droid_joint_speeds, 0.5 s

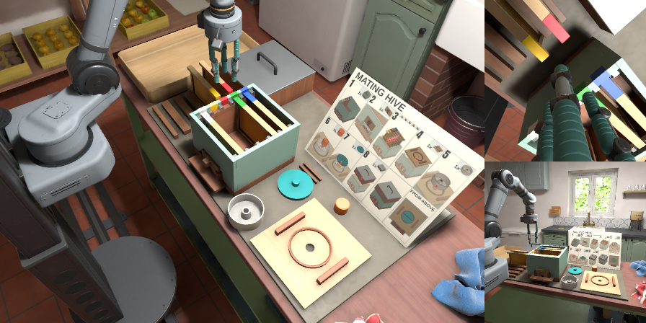R joints -27 33 21 101 -19 68 -116, 551 30 230, 0 0 -100, 100 1 0, 43. Torso joints 808. Camera 85 -747 942, 35 52 -78, 83 -56 0

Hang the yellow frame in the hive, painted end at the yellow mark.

[-0.22, -0.07, 0.08, 0.08, 0.06, -0.19, 0.35, 0.66, 0.000]
